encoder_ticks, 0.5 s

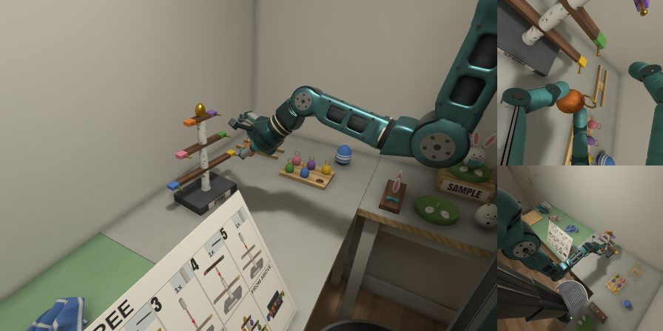R joints -5 -2 102 19 -61 66, 538 16 213, 74 -32 -60, -4 -90 43, 64, tips 0 -24 152, 62 36 153, -21 12 152. Torso joints 839. Base. Camera 52 612 617, 54 -66 -53, -77 -64 1
1992,2023,3210,2265,1352,2803,64,0,-24,152,62,36,153,-21,12,152,839,0,0,2048

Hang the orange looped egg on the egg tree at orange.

1978,2156,3171,2421,1175,2620,49,0,-16,150,62,36,153,-11,7,148,839,0,0,2048
